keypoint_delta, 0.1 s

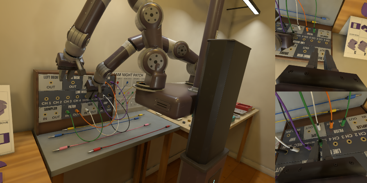R -251 244 875, -43 76 49, -75 0 -66, 12. L -313 121 691, -42 77 48, -76 -1 -65, 22. Base. Camera 456, 3 21 98, 99 -12 0

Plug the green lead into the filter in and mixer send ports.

R491500510491499492509500508 L500500500 B500500500
